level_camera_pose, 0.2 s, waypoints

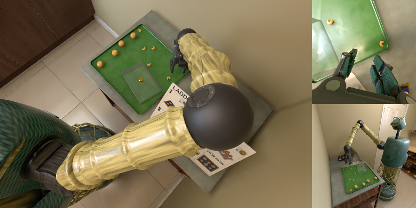R 151 818 443, 0 100 0, 100 0 1, 48. Base. Camera 930, 4 96 28, 100 -4 0
R538704361500600500600500501048 B500500500

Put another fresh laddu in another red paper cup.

R528704371500600501599500514047
